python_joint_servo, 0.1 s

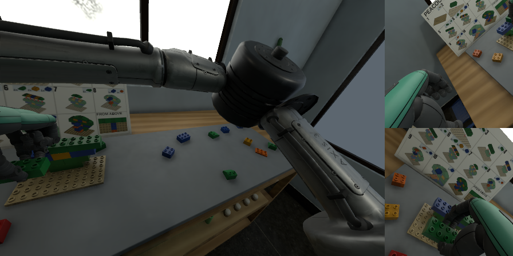R joints 136 5 -92 96 77 -90 94, 521 118 113, -1 -1 -100, 100 -6 -1, 26, tips 14 25 124, 25 65 125, 7 66 125, -10 42 56, -22 42 51. L joints 144 105 -74 121 100 -98 14, 401 419 218, -1 0 -100, -100 9 1, 53, tips 15 -13 125, 21 -81 125, 4 -81 126, -12 -82 122, -27 -84 109. Torso joints 71. Base. Head -28 12. Camera 258 -44 344, 72 -47 -52, -44 -88 18
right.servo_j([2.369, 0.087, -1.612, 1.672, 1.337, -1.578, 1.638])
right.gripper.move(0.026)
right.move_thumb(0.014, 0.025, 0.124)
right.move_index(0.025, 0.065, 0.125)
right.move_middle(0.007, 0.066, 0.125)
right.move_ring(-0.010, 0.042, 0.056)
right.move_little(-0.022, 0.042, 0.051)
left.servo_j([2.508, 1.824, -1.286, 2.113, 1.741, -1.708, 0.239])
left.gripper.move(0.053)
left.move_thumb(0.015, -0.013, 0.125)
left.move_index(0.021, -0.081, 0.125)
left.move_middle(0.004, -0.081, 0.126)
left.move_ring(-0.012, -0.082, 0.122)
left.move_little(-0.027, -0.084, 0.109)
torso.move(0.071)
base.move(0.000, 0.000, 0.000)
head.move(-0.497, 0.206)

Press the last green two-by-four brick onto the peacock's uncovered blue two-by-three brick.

right.servo_j([2.384, -0.014, -1.607, 1.415, 1.348, -1.533, 1.459])
right.gripper.move(0.011)
right.move_thumb(0.018, 0.055, 0.113)
right.move_index(0.022, 0.048, 0.120)
right.move_middle(0.006, 0.051, 0.119)
right.move_ring(-0.011, 0.041, 0.057)
right.move_little(-0.021, 0.042, 0.051)
left.servo_j([2.510, 1.823, -1.283, 2.113, 1.743, -1.711, 0.240])
left.move_index(0.021, -0.082, 0.126)
torso.move(0.070)
